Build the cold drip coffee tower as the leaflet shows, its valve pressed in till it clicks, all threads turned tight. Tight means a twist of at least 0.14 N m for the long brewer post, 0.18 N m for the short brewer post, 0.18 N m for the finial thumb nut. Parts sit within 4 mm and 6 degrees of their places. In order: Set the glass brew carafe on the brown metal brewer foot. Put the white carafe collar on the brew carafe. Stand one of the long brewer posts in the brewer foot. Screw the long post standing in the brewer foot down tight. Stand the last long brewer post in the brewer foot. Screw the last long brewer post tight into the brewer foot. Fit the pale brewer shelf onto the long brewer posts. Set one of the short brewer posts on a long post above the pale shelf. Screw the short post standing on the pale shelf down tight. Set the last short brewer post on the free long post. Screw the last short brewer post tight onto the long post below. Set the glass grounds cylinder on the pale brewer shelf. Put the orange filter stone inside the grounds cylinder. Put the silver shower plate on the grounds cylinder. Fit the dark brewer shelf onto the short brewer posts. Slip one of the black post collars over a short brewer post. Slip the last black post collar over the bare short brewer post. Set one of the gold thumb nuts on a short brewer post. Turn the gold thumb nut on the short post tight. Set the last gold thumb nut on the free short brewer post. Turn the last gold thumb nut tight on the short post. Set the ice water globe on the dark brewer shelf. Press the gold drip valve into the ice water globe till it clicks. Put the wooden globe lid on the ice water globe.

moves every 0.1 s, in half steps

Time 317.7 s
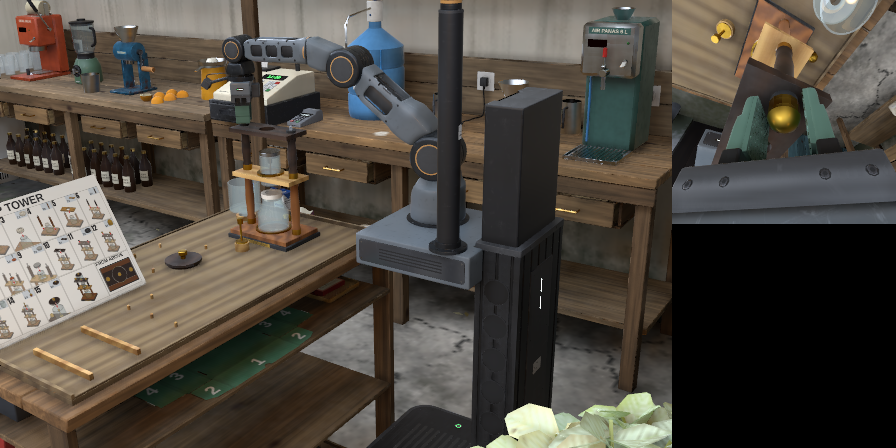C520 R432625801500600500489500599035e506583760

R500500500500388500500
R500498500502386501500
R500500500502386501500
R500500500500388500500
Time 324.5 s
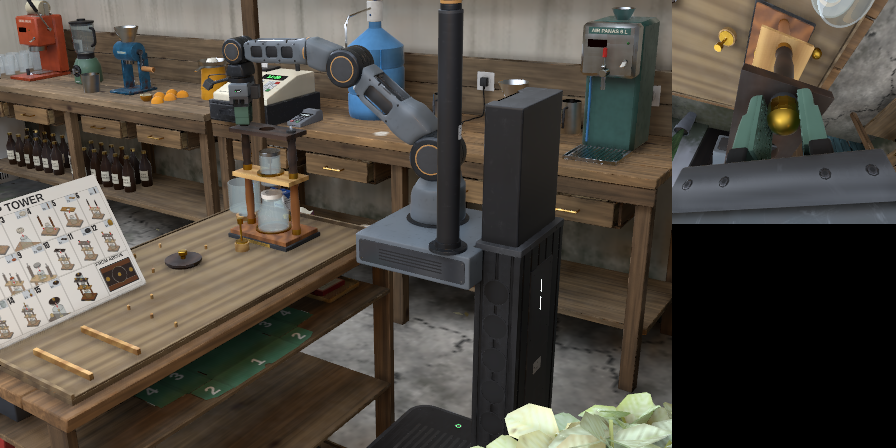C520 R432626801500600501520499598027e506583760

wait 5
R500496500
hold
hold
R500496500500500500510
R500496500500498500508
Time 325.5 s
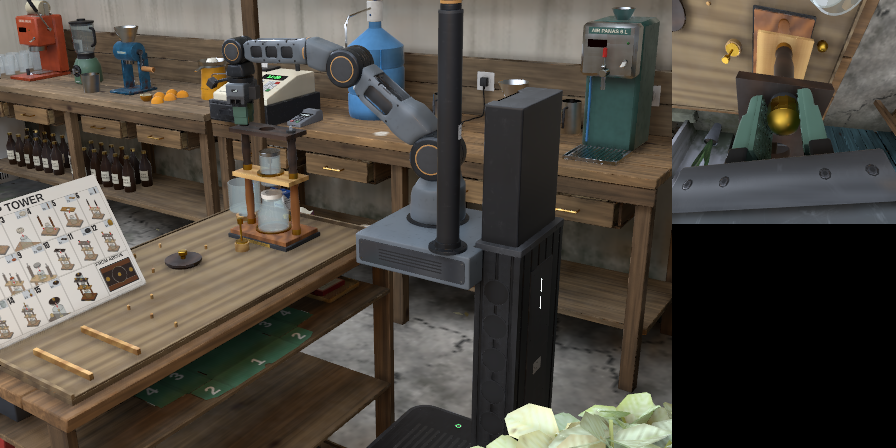C520 R432626801500600501530499595027e506583760

R500496500500490500500
R500496500500474500500
R500496500500440500500
R500496500500408500500
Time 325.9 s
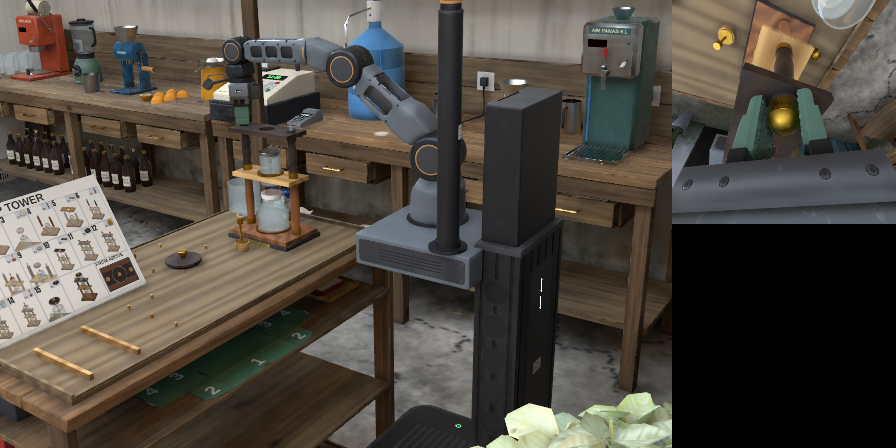C520 R432625801500600501499499600029e506583760

R500496500500392500500
R502500501500388500500
R499502502500388500500
R500500500500390500500
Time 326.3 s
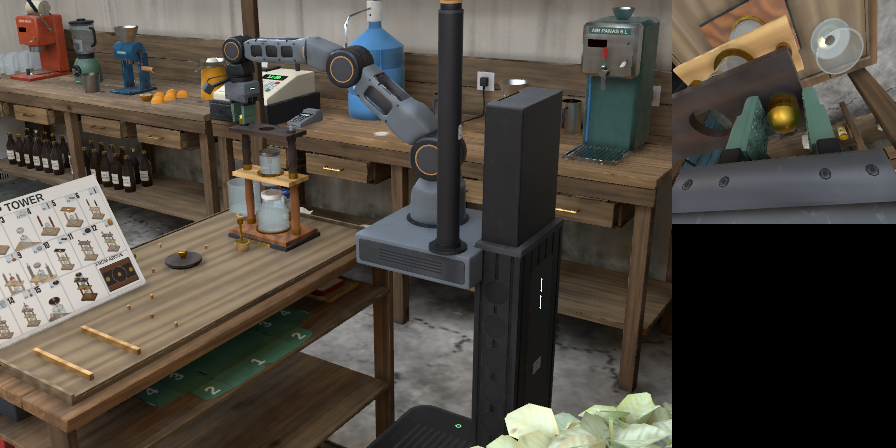C520 R432625801500600500427500568035e506583760

R500500500500390500500
R500500500500388500500
R502500501500388500500
R500500500500388500500
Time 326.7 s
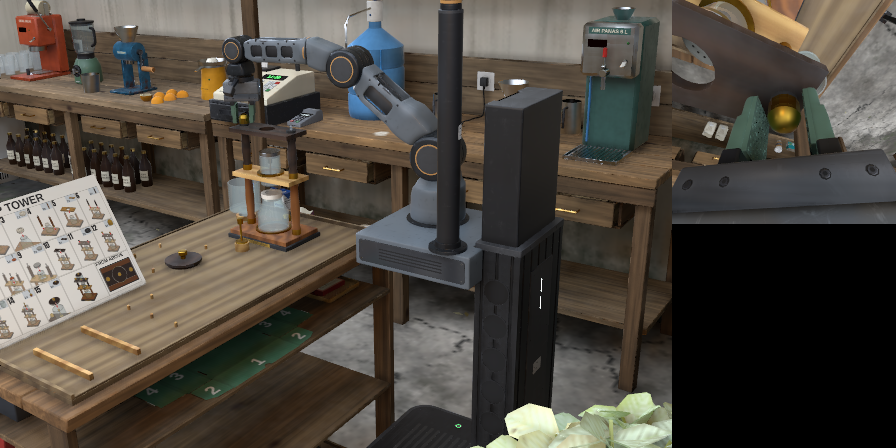C520 R432625801500600500400500494035e506583760

R500500500500390500500
R500500500502396501500
R500500500502434501500
R500500500500474500500
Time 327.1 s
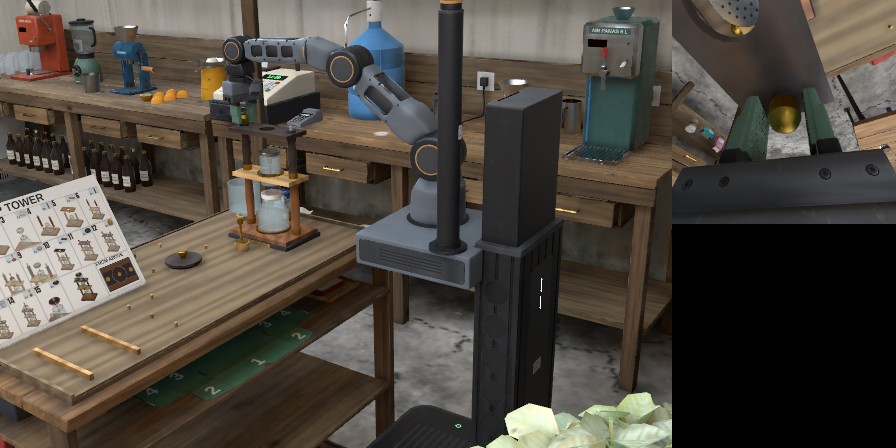C520 R432625801500600501420500440035e506583760

hold
hold
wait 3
R501500498
hold
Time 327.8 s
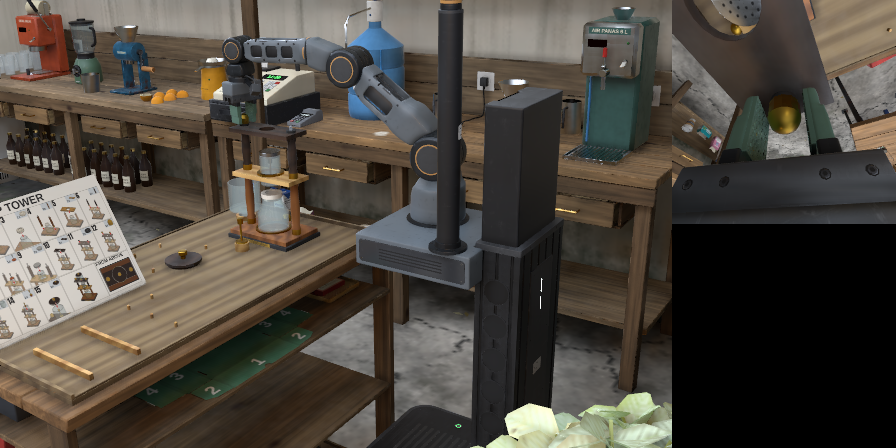C520 R432625801500600500421500438035e506583760

hold
hold
R500502500500502500465
hold
R500500500500510500500
